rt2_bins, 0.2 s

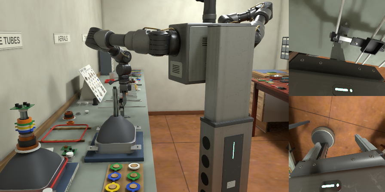R 398 -359 312, 0 0 -100, 11 -99 0, 110. L 481 306 107, 0 1 -100, 94 -35 0, 0. Base. Camera -1028 754 516, 91 -35 -23, -36 -93 -2

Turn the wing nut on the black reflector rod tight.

0 128 128 128 128 128 128 0 118 134 127 128 128 128 255 128 128 128
